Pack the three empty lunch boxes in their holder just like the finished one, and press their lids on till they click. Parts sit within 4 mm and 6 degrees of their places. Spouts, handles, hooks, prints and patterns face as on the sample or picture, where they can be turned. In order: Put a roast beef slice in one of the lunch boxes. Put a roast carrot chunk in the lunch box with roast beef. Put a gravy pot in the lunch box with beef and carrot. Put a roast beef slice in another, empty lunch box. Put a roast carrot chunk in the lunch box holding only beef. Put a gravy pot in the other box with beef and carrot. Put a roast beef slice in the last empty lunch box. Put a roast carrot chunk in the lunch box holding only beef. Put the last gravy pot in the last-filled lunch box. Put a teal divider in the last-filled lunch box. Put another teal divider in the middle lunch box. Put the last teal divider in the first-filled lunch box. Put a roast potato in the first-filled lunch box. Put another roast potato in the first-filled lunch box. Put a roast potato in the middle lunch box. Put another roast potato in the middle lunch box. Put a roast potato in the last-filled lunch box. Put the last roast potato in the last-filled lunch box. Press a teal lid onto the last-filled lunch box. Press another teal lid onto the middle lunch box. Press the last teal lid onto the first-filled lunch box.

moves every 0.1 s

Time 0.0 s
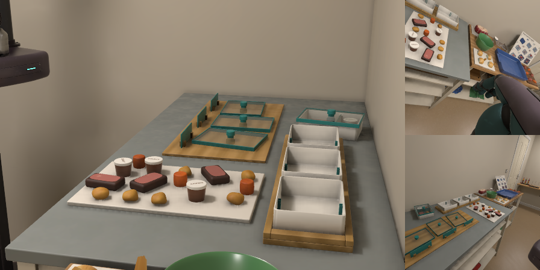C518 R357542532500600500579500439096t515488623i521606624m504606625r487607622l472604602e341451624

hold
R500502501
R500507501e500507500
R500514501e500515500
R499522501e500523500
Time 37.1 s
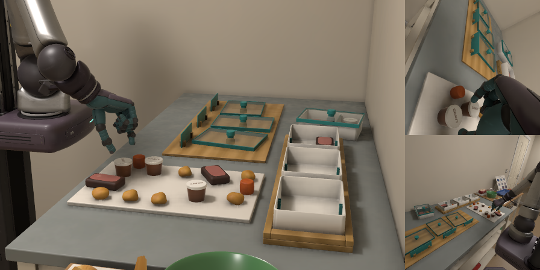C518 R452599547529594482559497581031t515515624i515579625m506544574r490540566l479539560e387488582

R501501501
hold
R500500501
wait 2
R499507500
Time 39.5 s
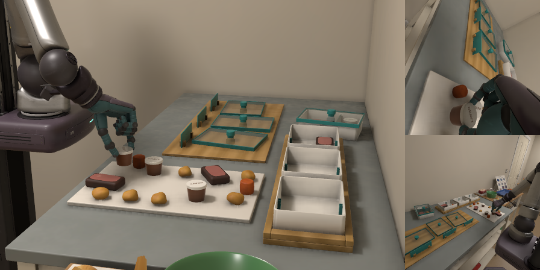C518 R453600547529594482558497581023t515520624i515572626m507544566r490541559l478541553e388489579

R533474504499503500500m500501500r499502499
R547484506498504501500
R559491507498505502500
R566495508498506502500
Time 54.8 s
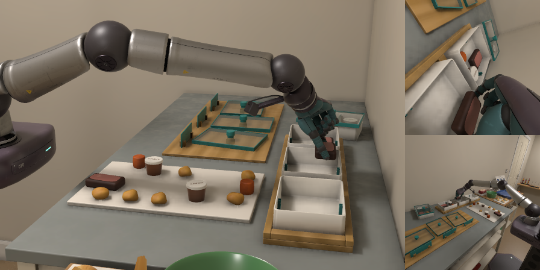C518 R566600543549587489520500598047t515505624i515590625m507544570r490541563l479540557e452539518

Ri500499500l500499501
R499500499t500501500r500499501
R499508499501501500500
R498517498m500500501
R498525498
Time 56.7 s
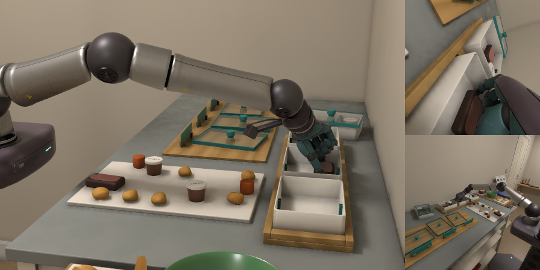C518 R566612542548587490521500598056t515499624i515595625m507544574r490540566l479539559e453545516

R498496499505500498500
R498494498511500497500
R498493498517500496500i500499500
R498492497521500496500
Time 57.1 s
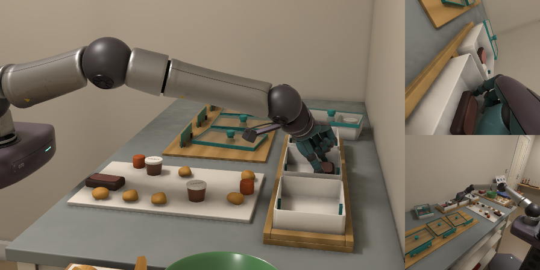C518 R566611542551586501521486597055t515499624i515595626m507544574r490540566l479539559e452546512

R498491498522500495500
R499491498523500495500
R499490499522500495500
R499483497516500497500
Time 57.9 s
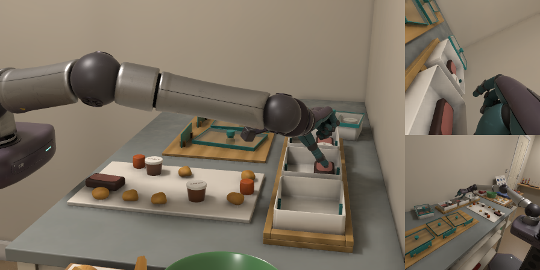C518 R566598541557578526519457588051t515502624i515592626m507544574r490540566l479539559e448552502

R488474500498500502500t500513500i500490500
R472480505495500505500t500512500i500490500
R456485508492501508500t500510500i500490500
R441492511490501510500t500503500i500491500e463438493
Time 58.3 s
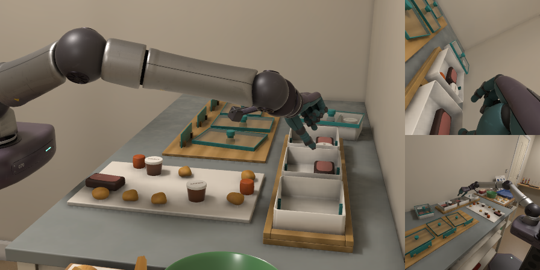C518 R557591543552583521522464590030t515517624i515579626m507544574r490540566l479539559e442541499

R433498512488501512500t500502500e460436499
R429501513488501513500t500498500e461439507
R428503513488502514500t500504500i500495499m500500499r500500499l500500499
R428503513488502514500t500502500i500500499m499500500r499500500l500500501
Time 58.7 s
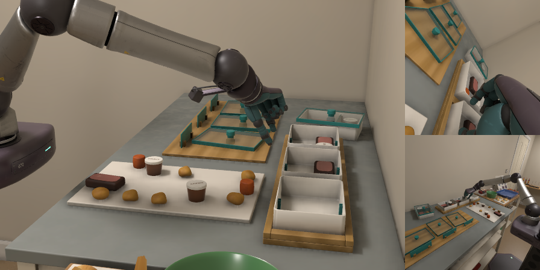C518 R533592547539592508528480594026t515518624i515573625m507544574r490540565l479539559e428520500

R428503513488503515500i500501500l500500501
R429502514489503515500m500500501r500500501l500500501
R429502513489504515500
R429502513489504515500
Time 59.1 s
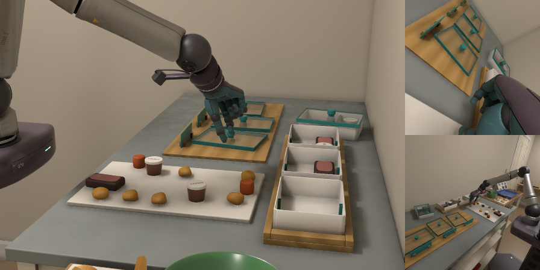C518 R509593551524597494534497594026t515519624i515575626m506544574r490540566l479539560e416503510

R429503513489504516500
R429503514489505516500
R430503513490505516500
R429502514490506515500
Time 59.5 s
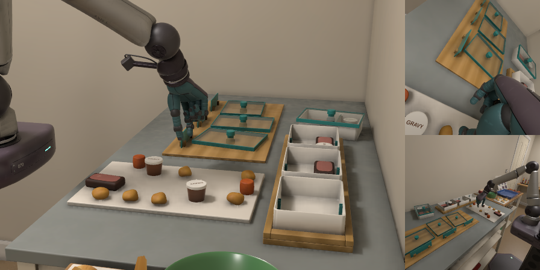C518 R485594555505598482538515591026t515519624i515575626m506544574r490540566l479539560e404492523

R431504512490506515500
R437508512491506514500
R447513509493505512500
R463517506495504508500
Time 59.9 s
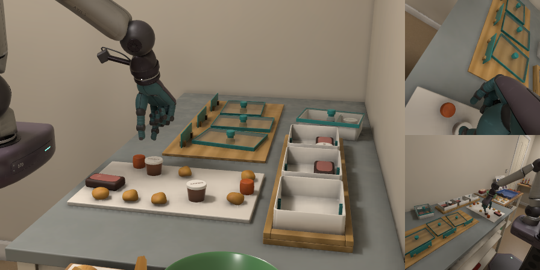C518 R464598559489595472541530586026t515519624i515575626m506544574r490540566l479539560e393486534

R478518503497502505500
R490513501
hold
hold
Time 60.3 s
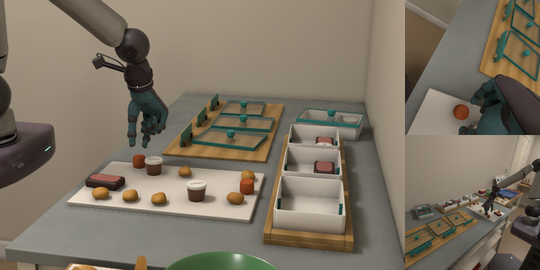C518 R460602559486595471541533585026t515519624i515575626m506544574r490540566l479539560e394487535

R499500500500500500500
hold
hold
R499507500
R499514501500501500500
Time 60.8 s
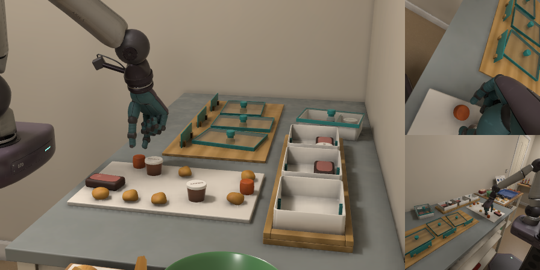C518 R460603560486594471541533585026t515519624i515575626m506544574r490540566l479539560e395487534

R499520501
R499522500t500505500i500494500
R499520500
R498515500t500505500i500494500
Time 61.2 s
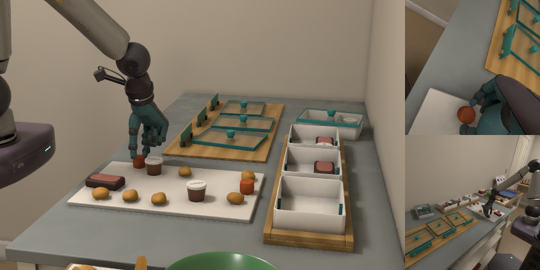C518 R460610560485594471541533585019t515523624i515570626m506544574r490540566l479539560e400489532

R499509500t500504500i500496500
Rt500502499i500496499r500500499l500500499
R499501499t500505499i500494499m500500497r500500497l500500498
Rt500504499i500496499l501500497
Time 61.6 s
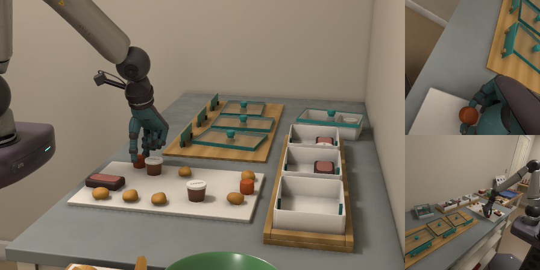C518 R460612560485594471541533585016t515524624i515567625m506544573r490540565l479539559e402489531

Ri500496499m500500497r500500497
Rm500500497r500500497l500501498
Rt500504499m500500497l500501498
Rm500500497r500501498
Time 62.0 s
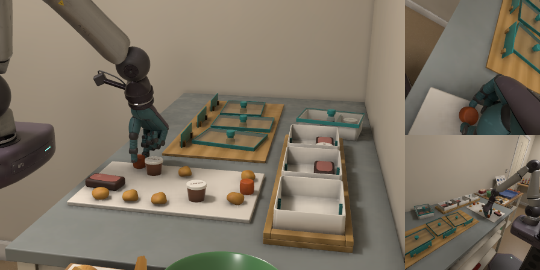C518 R460612560485594471541533585016t515525624i515567625m507544570r490540562l479540556e402489531

R499493500
R499482500i501496499l500500499
R502471499m500500499r499501499
R508465496500501500500
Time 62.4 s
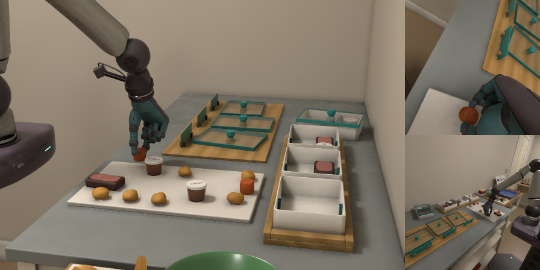C518 R460606560485594471541533585015t515525624i515567625m507544568r490541560l479540555e398488533

R520467493500503500500
R535476488500505500500
R549486483500506500500
R560493479500508500500
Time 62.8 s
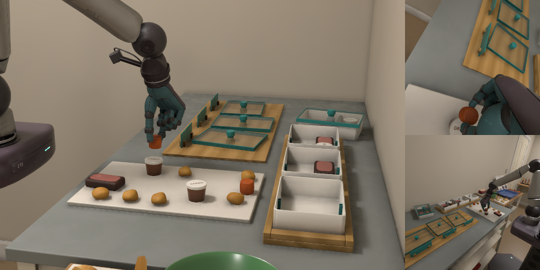C518 R473598556484594472546533583015t515525624i515567625m507544567r490542560l478540555e399488532

R566496477500509500500
R568497476500509500500
R568497476500509500500
R567497476500509499500
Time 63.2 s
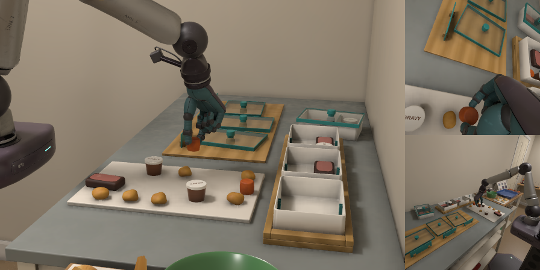C518 R496597548480594474554533577015t515525624i515567625m507544567r490542560l478540555e415496527

R567496475499510499500
R567496474499512499500
R567495474499513499500
R567496473500514499500
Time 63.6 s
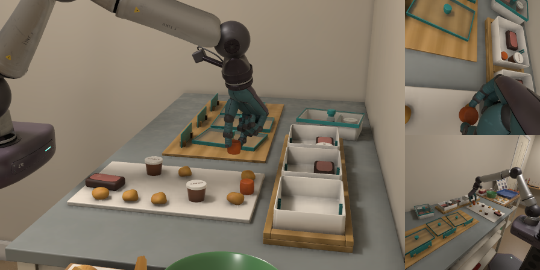C518 R518596539477594476564533569015t515525624i515567625m507544567r490542560l478540555e430507525

R566496473500514499500
R566497472500514500500
R561498475500512499500
R553498478499511499500
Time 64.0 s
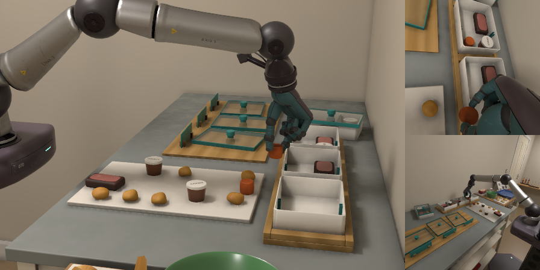C518 R540595531473594481574533558015t515525624i515567625m507544567r490542560l478540555e446524526

R539503483499508499500
R526511488499506499500t501504500
R515521493
R507527496
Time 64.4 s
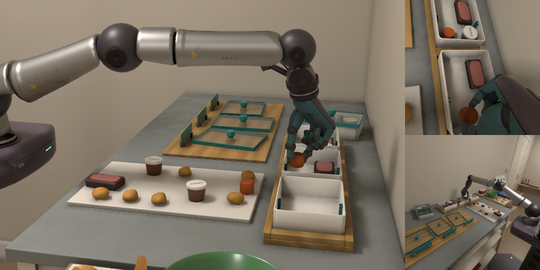C518 R549600527472594482578533553015t515525624i515567625m507544567r490542560l478540555e456541529

R502528498
R499525499
R498518499
R498510500
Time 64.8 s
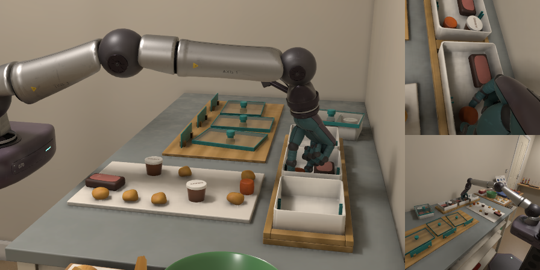C518 R550608527473594481578533553015t515525624i515567625m507544567r490542560l478540555e456544528

hold
hold
hold
R499502499501501500500
R498504499i500497499
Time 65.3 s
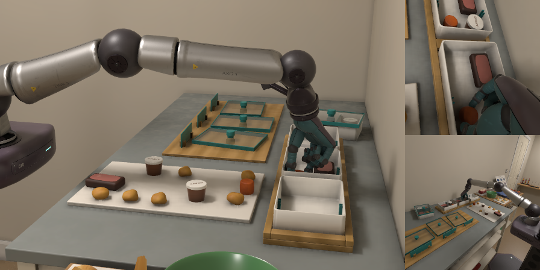C518 R550609527472594482578533553015t515525624i515567625m507544567r490542560l478540555e456544528

R497505499t500501500i500499500
Rt500499500i500501500
R497500499500500499500t500497500i500502500
R497498499
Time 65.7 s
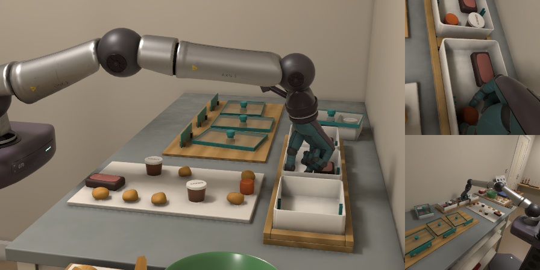C518 R549610526473595482579533553018t515523624i515569625m507544567r490542560l478540555e456544527

R499488499
R500478500i500501500m500500502r500500502l500500502
R501470501i500501500m500500504r500499503l500499502
R501468501t500495500i500507500m500500505r500498503l500499504
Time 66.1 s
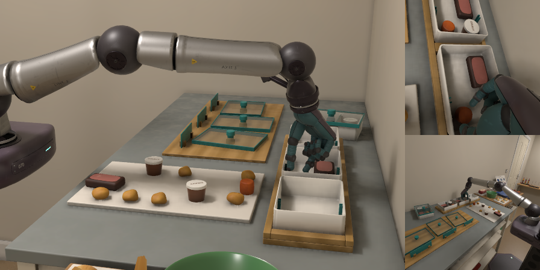C518 R550603526473595482579532553020t515522624i515570625m507544570r490541562l478539556e456543528

R497469502500498500500t500491500i500510500m500500504r500499503l501499503
R492473503500496499500m500500503l501500502
R482478505500491497500r500500502l501500501
R472485506500486495500
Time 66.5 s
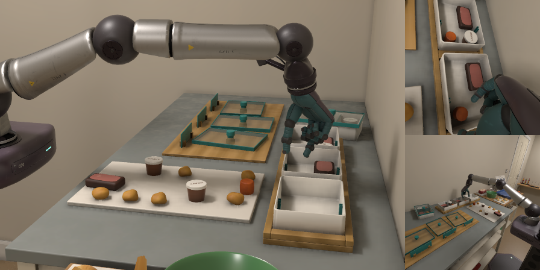C518 R548596527475595481577531556033t515514624i515579625m507544574r490540565l479539559e454537528

R462491509500482494500r500500501
R456496510500479493500
R453499512501477493500
R453500512501476493500
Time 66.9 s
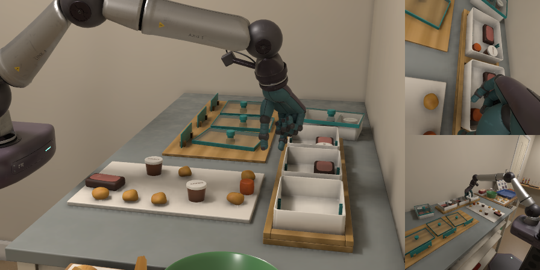C518 R534594531489597476562525574033t515513624i515580625m507544574r490540566l479539559e441518522

R453500512502477493500
R453500511502477493500
R453500511503477493500
R453501511504476493500
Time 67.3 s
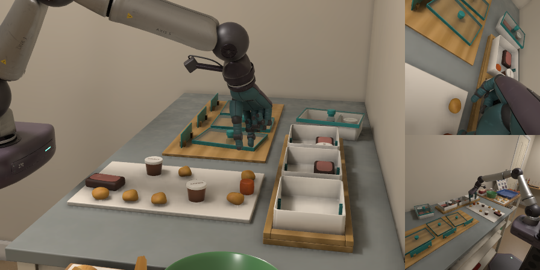C518 R519594535504597477541519589033t515513624i515580625m507544574r490540566l479539559e428508516

R453500510504477493500
R453500510504477494500
R453500510505477494500
R453501510505476494500
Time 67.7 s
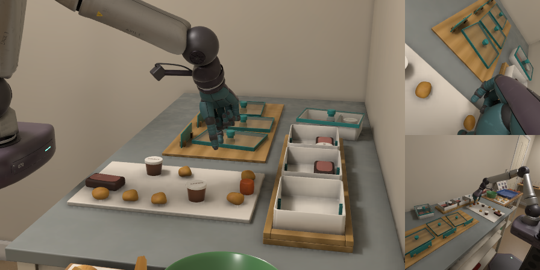C518 R504594539517597485517512598033t515513624i515580625m507544574r490540566l479539559e416503510

R453500510506476494500
R453500510506477495500
R453500510506477495500
R453501510507477496500
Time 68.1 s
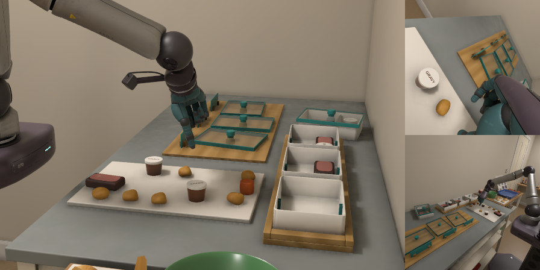C518 R489594543526596497491506599033t515513624i515580625m507544574r490540566l479539559e406501505

R453501509507477496500
R454501509507477497500
R458502508507479497500
R464505508506482498500
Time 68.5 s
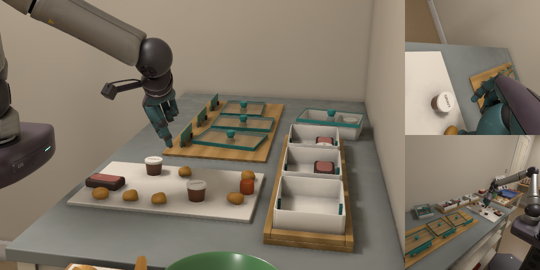C518 R475595547529595512466499594033t515513624i515580625m507544574r490540566l479539559e398502499

R473509506505487499500
R482511504503491499500
R490508502
hold
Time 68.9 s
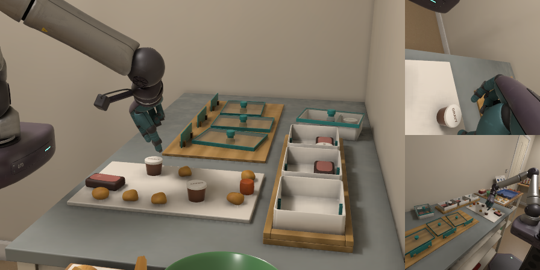C518 R469598548529594518456497590033t515513624i515580625m507544574r490540566l479539559e397504496

hold
R499500500
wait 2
R499507500
R499515500
